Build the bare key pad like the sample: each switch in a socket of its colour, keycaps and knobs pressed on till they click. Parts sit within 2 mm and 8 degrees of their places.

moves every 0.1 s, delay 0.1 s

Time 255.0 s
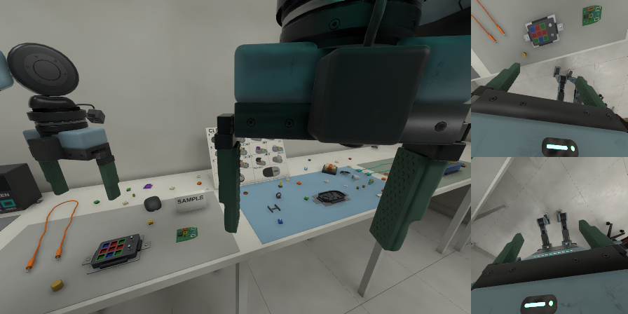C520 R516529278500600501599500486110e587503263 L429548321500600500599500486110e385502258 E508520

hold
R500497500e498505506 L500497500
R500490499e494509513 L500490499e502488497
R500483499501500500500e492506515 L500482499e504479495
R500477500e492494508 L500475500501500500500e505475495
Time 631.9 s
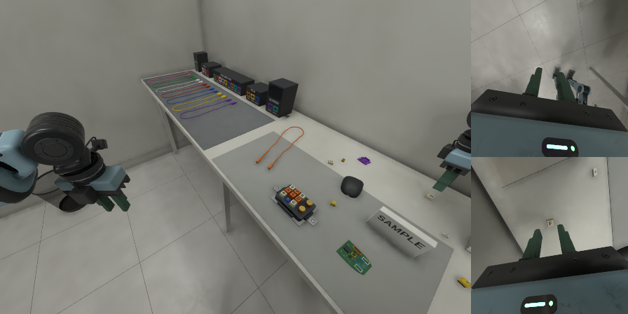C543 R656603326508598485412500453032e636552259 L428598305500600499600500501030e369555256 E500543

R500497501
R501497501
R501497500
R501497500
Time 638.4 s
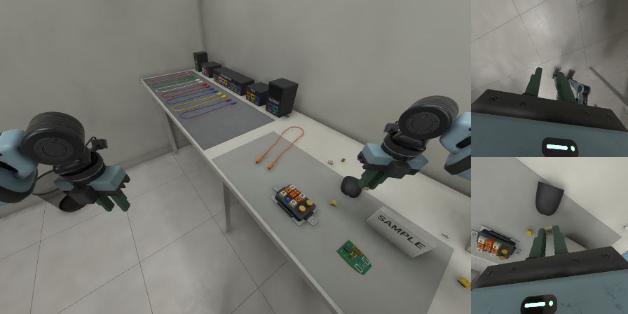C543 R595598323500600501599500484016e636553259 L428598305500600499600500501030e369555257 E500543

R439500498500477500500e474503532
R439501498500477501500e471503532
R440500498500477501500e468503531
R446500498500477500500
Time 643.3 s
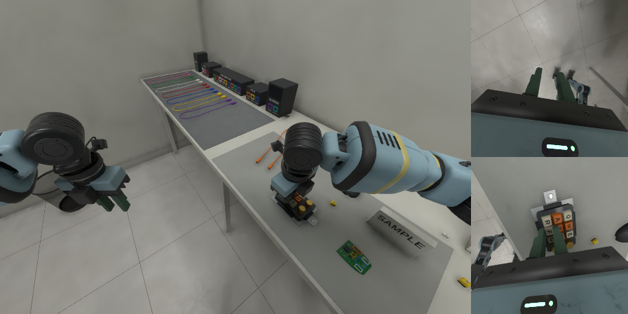C543 R542607319513598512580483558016e607558286 L428598305500600499600500501030e369555257 E500543

hold
hold
R500501500500500500505
hold
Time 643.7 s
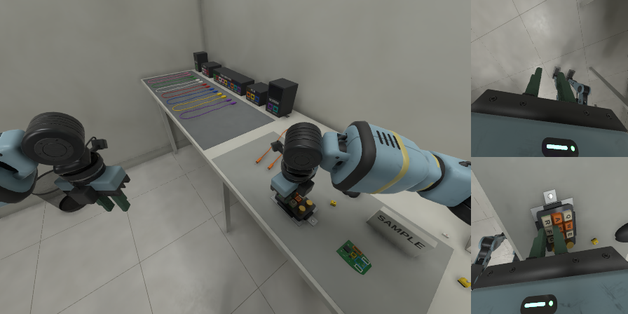C543 R542607319513598512580483558016e607558286 L428598305500600499600500501030e369555257 E500543

hold
hold
R500499501498500502500
R501495501495500506500
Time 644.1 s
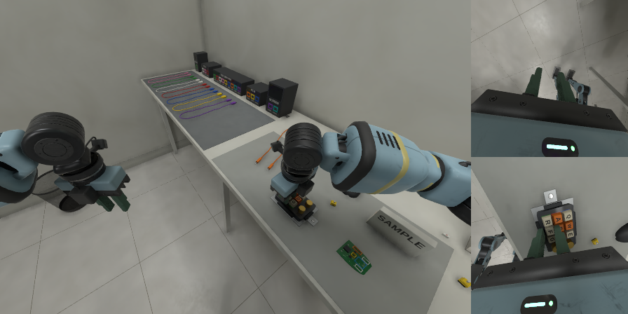C543 R541608319513598512580483558020e607558286 L428598305500600499600500501030e369555257 E500543

R501494501493500508500
R500496500493500508500
R500498501495500507500
hold
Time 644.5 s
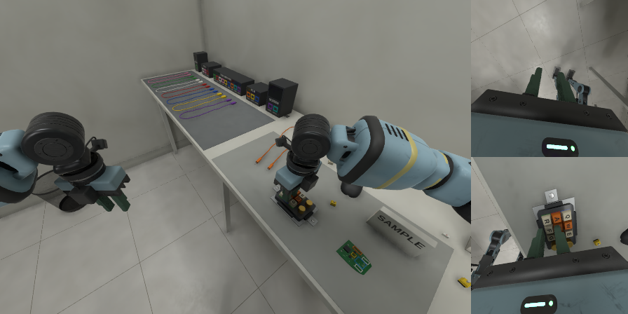C543 R542606319503600503581496559021e610558284 L428598305500600499600500501030e369555256 E500543

R500500500
hold
R499500500500500500480
hold
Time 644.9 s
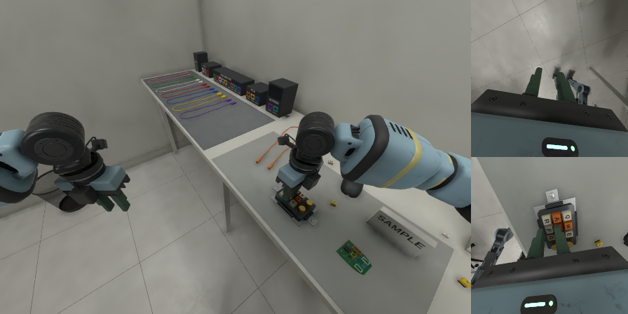C543 R542606319500600501581500559021e611559283 L428598305500600499600500501030e369555256 E500543

hold
hold
R500502500
R500505500
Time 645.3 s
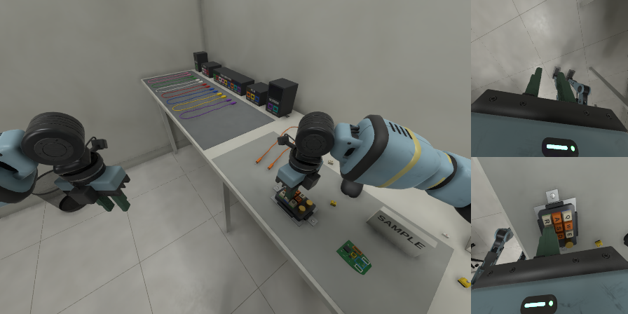C543 R542606320500600501581500559000e610559284 L428598305500600499600500501030e369555256 E500543

R500508500
R500509500
R500511499
R500514499
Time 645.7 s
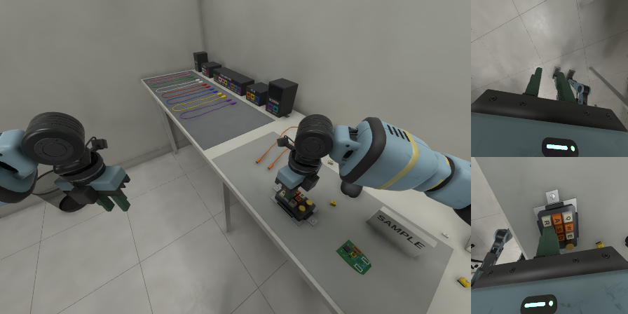C543 R542607320500600501581500559000e610560284 L428598305500600499600500501030e369555257 E500543

R501515499
R501514499
R500514499498500499500
hold
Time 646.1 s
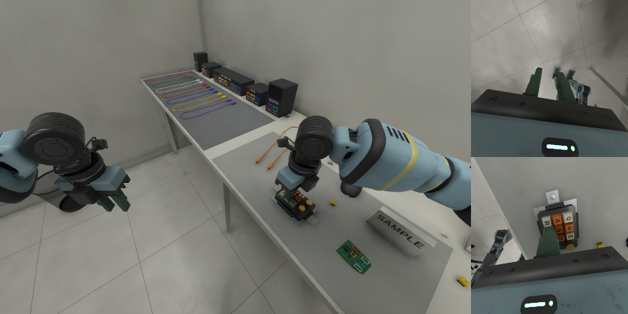C543 R542608320499600502581499559000e611560284 L428598305500600499600500501030e369555257 E500543

hold
R500502502
R500489506499500500540
R499474514500500501540
